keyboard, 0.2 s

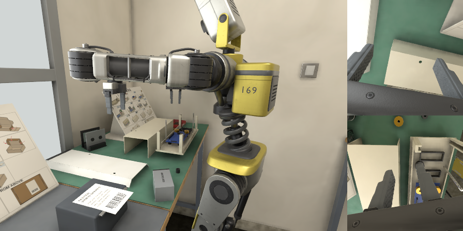R 14 165 1057, 0 100 0, 100 0 -5, 34. L -254 164 806, 0 100 0, 28 0 96, 92. Base. Camera 368, 0 23 97, 100 -2 0

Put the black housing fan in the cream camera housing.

L> s1 B -1 0 3.7
